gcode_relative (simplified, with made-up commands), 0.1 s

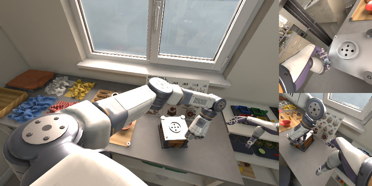R 633 -102 222, -35 26 -90, 61 79 0, 96, tips 15 -12 123, 21 106 124, 4 106 125, -13 107 122, -28 104 102. L 532 64 129, 0 -1 -100, 100 -1 0, 17, tips 15 -31 124, 24 -63 125, 6 -63 125, -10 -43 56, -22 -42 51. Base. Camera 112 56 754, 53 49 -69, 68 -74 0

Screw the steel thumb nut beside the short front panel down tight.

T2 G91 G1 X-0.3 Y-0.4 Z-0.2 A0.0 B-0.1 C-0.5 S2.4
T2 M100 (thumb) 1.0 -3.8 -2.0
T2 M100 (index) -1.0 1.2 -0.3
T2 M100 (middle) -0.3 1.8 -1.1
